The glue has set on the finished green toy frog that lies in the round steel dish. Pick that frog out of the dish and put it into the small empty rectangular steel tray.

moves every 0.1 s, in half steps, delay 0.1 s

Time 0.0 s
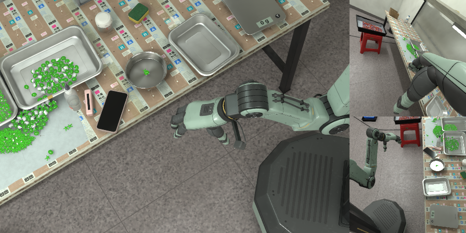C565 R497832390500600500402500520115t519487648i527625649m505626650r484626645e588833406

hold
Rm500498500
Ri497500500m500477498r500488501
Ri495500500m501448482r500451492
Ri493500499m502436455r502430465
Rm502455450r503442438
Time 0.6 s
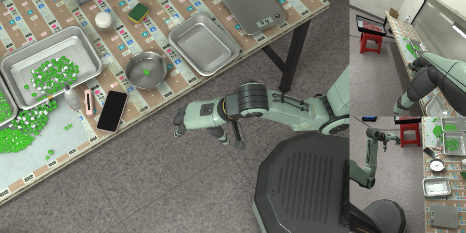C565 R497832390500600500402500520098t519487648i523624649m506584639r483590642e588833406

Rm502481466r503474446
Rm501496487
Rm500499493r500500492
Ri500501500m500500494
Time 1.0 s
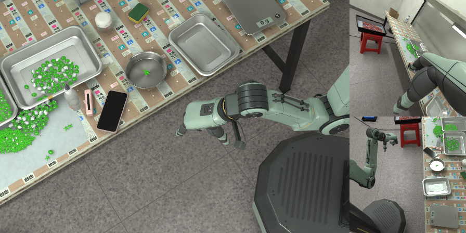C565 R497832390500600500402500520080t520487647i520621650m508553595r486548581e588833406

R493504511500498500500t500503501i500497500
R483510531503496501500t500507501i500493500
R469520551503494501500t500510501i500491500
R459528568505490501500t500511500i500491500
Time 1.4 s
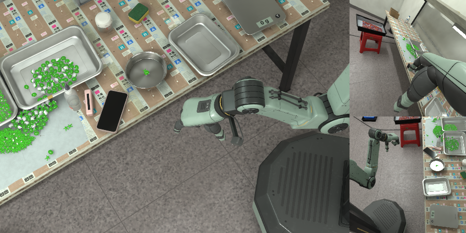C565 R494833395500600501402500518072t520492649i520615650m508553590r486548580e588833407

R454530580505488501500t500510500i500490500
R452532584505490501500t500510500i500490498
R450536585506490503500t500510500i500490492
R450538585506490503500t500510495i501490486
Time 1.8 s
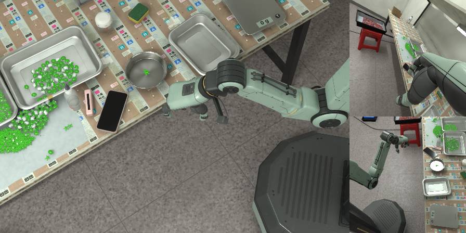C565 R484841413500600505400499510052t520506649i520601649m508553590r486548580e586832411

R450538585506490503500t501511488i502491484
R450538585506490503500t501509484i502491489
R450540585506488503500t501507486i501491495
R451542582506488503500t501507491i501491499
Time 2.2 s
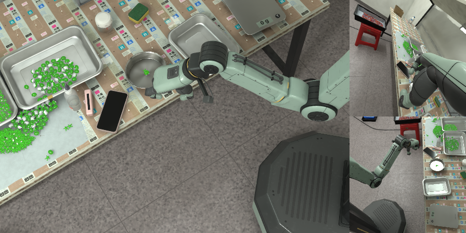C565 R473849432498600509400498501031t521520635i522588631m508553590r486548580e580831416

R451544582506490503500t501509496
R453546581506490503500t501510499
R453548581506490503500t500503500i501495498m500500499r500500498
R453552581506490503500t500494500i500499500m501500500r500500499
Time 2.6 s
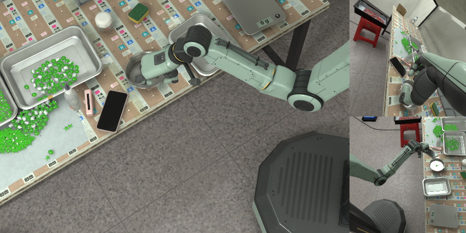C565 R462859450497599512400497493017t522530629i523580631m508552590r486548580e573828422

R455556578506488503500t500496499m500500501
R455558573508488505500t500502500m500500501r500500501
R458560567508490505500t500505500i500501500
R465560558505490504500t500505500
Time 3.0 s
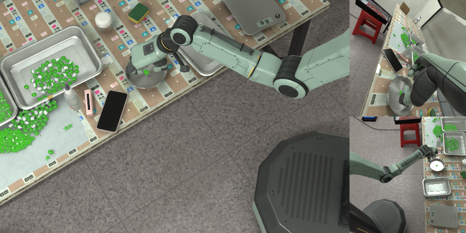C565 R452872467494599516401497484018t522528629i523580631m508552590r487548580e563823431

R471560550505490504500t501505498i501495498m500500499r500500499
R477558539505492501500t500500499i500500499r500501500
R484554528504496502500t500501500i500501500r500501500
R489540516r500500501
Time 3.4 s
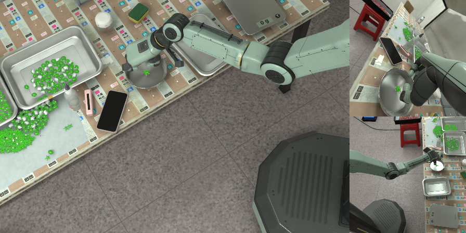C565 R446885478492598519403497478014t522532628i523578630m508552589r486549579e555816438

R494526506m500500501
R498512501
hold
hold
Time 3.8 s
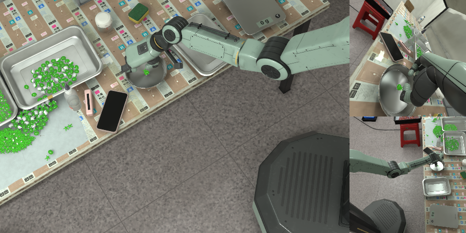C565 R445890480491598519403496477014t522533628i523580630m508552590r487549580e552814441

R509508504
R517518506502498499500
R515530505
R505536501
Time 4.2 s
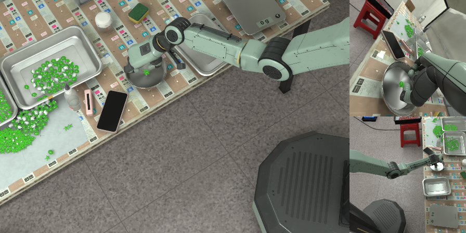C565 R447893480491598520403496476014t522533628i523580630m508552590r487549580e553814441

R502532499
R500526500
R500518500
R500510500
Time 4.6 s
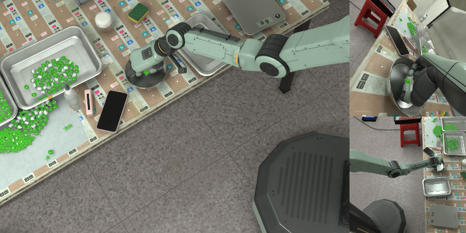C565 R447900481491598519403496477014t522533628i523580630m508552590r487549580e551813442

R502508499
Rt500499501
hold
Ri499501501
Rt500501501i500499501
Rt500504501i500496501
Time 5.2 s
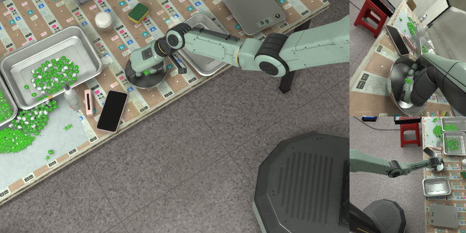C565 R447900481491598520403496477014t522533628i523580630m508552590r487549580e550812442

hold
Rt500504500i500496500
Ri500496500
Ri500496500
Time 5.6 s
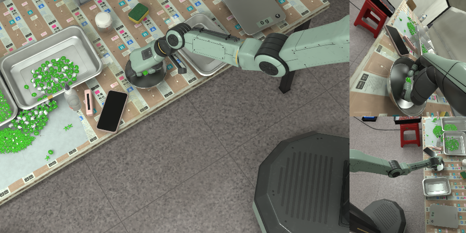C565 R447900481491598520403496477008t522537628i524576630m508552590r487549580e550812442

Rt500501501i500496501
Rt500499501i500499501
Rt500499500m500500498r500500498
Ri500500499m500500496r500500496
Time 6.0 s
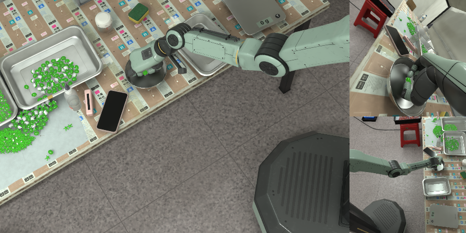C565 R447899481491598520403496477005t522538628i524573630m508552590r487549580e550812442

Rt500501500i500498500
Rm500500496r500500496
R503504498m500500497r500501497
R503500498
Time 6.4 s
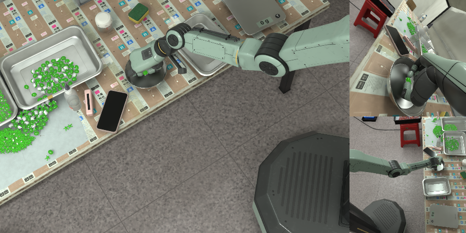C565 R447900481491598520403496477005t522538628i524573630m508553585r487549575e550812443

R502490499
R502476499t500502499m500500499r500500499
R500460500t501503499
R503452501i501498499m500500499
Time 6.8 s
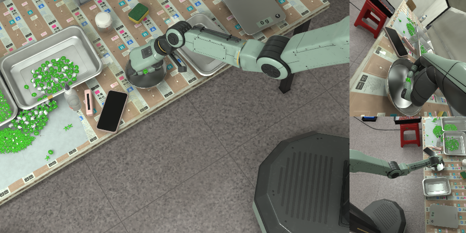C565 R448896480491598520403496476005t522538628i524572631m508553583r487550574e552814441

R506450503
R513456506
R514464508
R509482504
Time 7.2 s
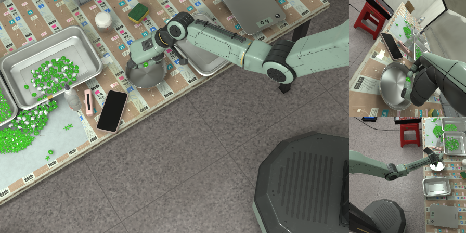C565 R449885481491598520403496476004t523539628i525573631m508552583r487549573e556817440

hold
hold
hold
R500498500
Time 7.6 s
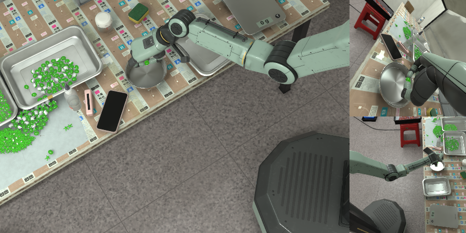C565 R450884482491598520403496476004t523539628i525573631m508552583r487549573e557817440

R510496506500502500500
R526494513500508500500
R545490522500514500500
R563488532500518500500
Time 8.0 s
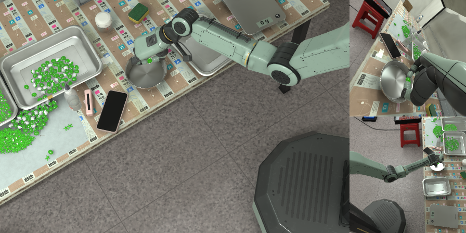C565 R454883484492598520402496480004t523539628i525573631m508552583r487549573e560819439

R573488541500520500500
R578490542499522498500
R580492541499522498500
R581496543500522500500
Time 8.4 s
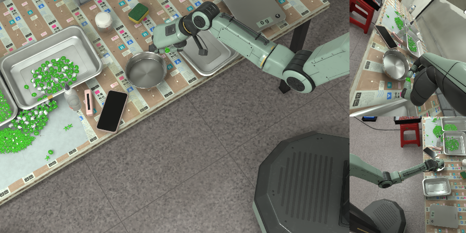C565 R471880492495598520400496496004t523539628i525573631m508552583r487549573e571825436

R581502543500522500500
R583510542501522497500
R577526540501520497500
R567544535500516500500
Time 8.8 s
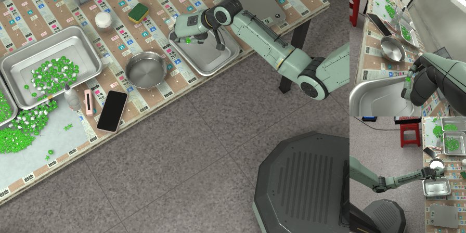C565 R489881502498598521401495513004t523539628i525573631m508552583r487549573e582829433

R550560526502510499500
R528568516501504497500t500501500i500497498
R511564507
R504552502
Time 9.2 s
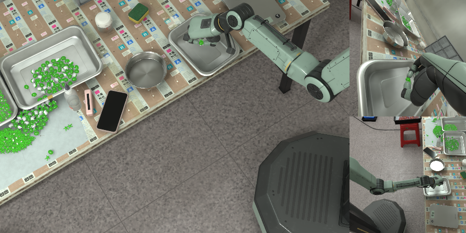C565 R498895507500598521402496519004t522539628i524572630m508552583r487549573e587830431

R502536499
R499520498t500501500i500499501
R499510498t500501500
Rt500502501i500499502m500500507r500499507
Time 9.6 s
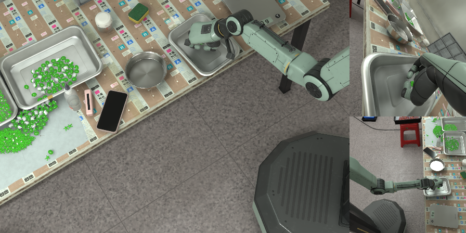C565 R498902507500598521402496519002t523540628i524570630m508552583r487549573e586830432

Rt499505501i500496501
Ri500495500
Rt500505500i501495500r500500501
Rt500505500i500496500
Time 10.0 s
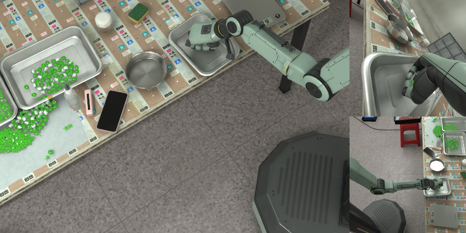C565 R498902507500598521402496519000t522544629i525566631m508552589r487548580e586830432

Rt501500500i500503500
R500492500t500495500i499507500
R500480500t500491500i499510500
R500458500t500490500i499510500
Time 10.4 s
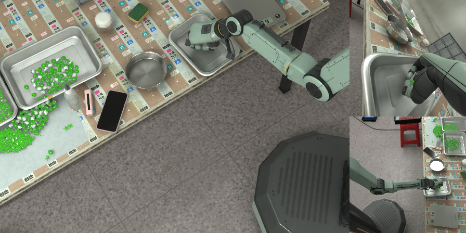C565 R498901507500598521402496519000t522544629i524569631m508552589r487548580e586830432

R500436500t500489500i499511500
R503416498t500489500i498511500
R509404492t500491501i499509500
R519404484t500495499
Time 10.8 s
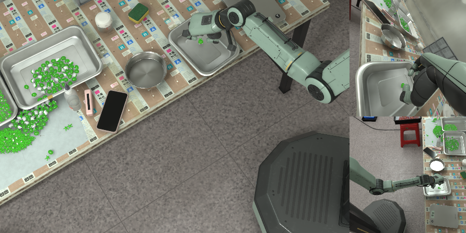C565 R499885506500598521402496519019t522530629i523583631m508552589r487548580e588831430

R527410479t500498499
R529430478
R527452479
R517476485
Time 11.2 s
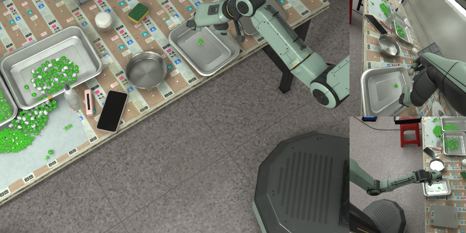C565 R504867502500598522402495519023t522527628i523586631m508552589r487548580e591832427

R506490494
hold
hold
hold
